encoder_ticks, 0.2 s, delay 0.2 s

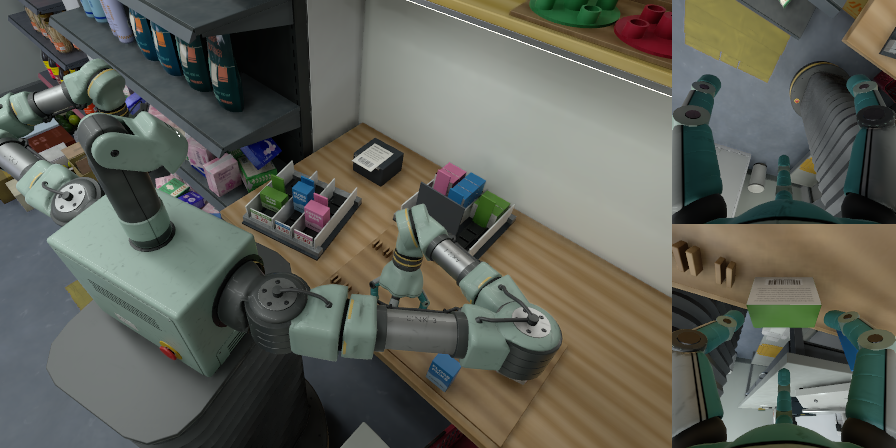R joints 88 71 -96 133 -120 119 -46, 263 -334 87, -34 -5 -94, -34 -92 18, 99, tips 0 -58 147, 50 29 147, -49 29 146. L joints 110 89 -87 136 -122 133 -48, 272 400 205, 0 0 -100, 68 -74 0, 142, tips 0 82 147, 71 -41 147, -71 -41 147. Torso joints 383. Base. Camera -200 -450 929, 57 32 -75, 50 -87 1
3050,2859,954,3562,682,3404,1523,99,0,-58,147,50,29,147,-49,29,146,3299,3063,1056,3594,656,3563,1507,142,0,82,147,71,-41,147,-71,-41,147,383,0,0,2048

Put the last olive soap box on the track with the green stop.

3029,2858,948,3558,672,3383,1530,99,0,-58,147,51,29,146,-49,28,146,3299,3063,1056,3594,656,3563,1507,142,0,82,147,71,-41,147,-71,-41,147,383,0,0,2048
